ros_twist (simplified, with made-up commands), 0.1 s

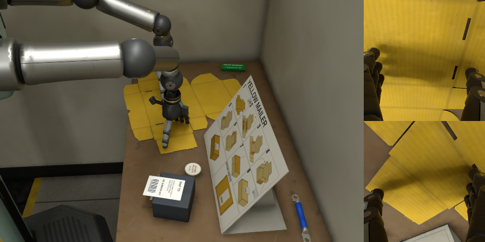R 583 -110 27, 0 0 -100, 75 66 0, 126, tips 0 -75 145, 23 74 147, 0 74 147, -23 74 147. L 649 128 32, -1 0 -100, 19 98 0, 126, tips 0 76 145, 23 -74 147, 0 -74 147, -23 -74 147. Base. Camera 209 -1027 942, 31 69 -66, 91 -42 -2

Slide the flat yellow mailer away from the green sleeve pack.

right_twist: {linear: {x: 0.001, y: -0.001, z: -0.021}, angular: {x: 0.00, y: 0.00, z: 0.00}}
right_gripper: {position: 0.126}
right_thumb: {thumb_x: 0.000, thumb_y: 0.000, thumb_z: 0.000}
right_index: {index_x: 0.000, index_y: 0.000, index_z: 0.000}
right_middle: {middle_x: 0.000, middle_y: 0.000, middle_z: 0.000}
right_ring: {ring_x: 0.000, ring_y: 0.000, ring_z: 0.000}
left_twist: {linear: {x: 0.001, y: 0.000, z: -0.020}, angular: {x: 0.00, y: 0.00, z: 0.00}}
left_gripper: {position: 0.126}
left_thumb: {thumb_x: 0.000, thumb_y: 0.000, thumb_z: 0.000}
left_index: {index_x: 0.000, index_y: 0.000, index_z: 0.000}
left_middle: {middle_x: 0.000, middle_y: 0.000, middle_z: 0.000}
left_ring: {ring_x: 0.000, ring_y: 0.000, ring_z: 0.000}
cmd_vel: {linear: {x: 0.000, y: 0.000}, angular: {z: 0.00}}
